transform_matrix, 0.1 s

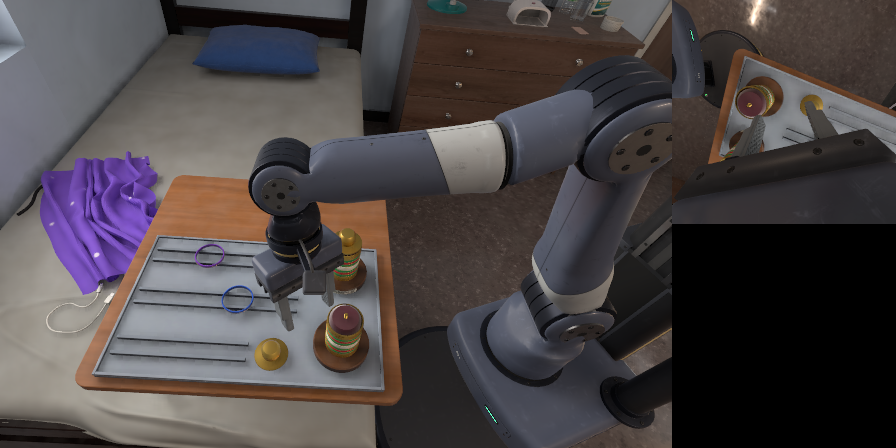R 485 -95 160, -7 21 -98, 96 29 -1, 60. Base. Camera 566 165 644, -27 -62 -74, -94 33 7
matrix: -0.285 0.956 -0.071 0.485 0.934 0.294 0.205 -0.095 0.217 -0.007 -0.976 0.160; gripper: 0.060
base: 0.000 0.000 0.000

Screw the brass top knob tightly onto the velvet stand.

matrix: -0.627 0.771 -0.111 0.499 0.761 0.637 0.123 -0.099 0.166 -0.007 -0.986 0.156
